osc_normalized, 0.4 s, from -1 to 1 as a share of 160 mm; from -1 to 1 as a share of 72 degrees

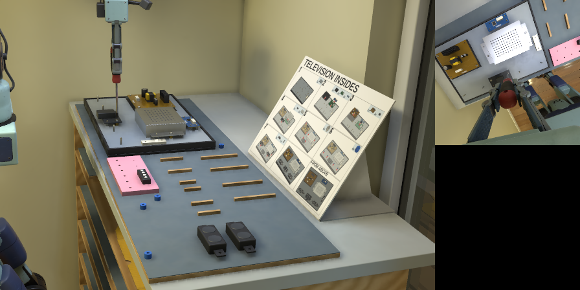R 384 217 211, 0 0 -100, -16 -99 0, 30. Base. Camera 57 -1533 644, 32 88 -35, 95 -32 4

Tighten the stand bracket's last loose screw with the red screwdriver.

[-0.002, 0.010, -0.003, -0.001, -0.001, 0.648, 0.76, 0.000, 0.000, 0.000]
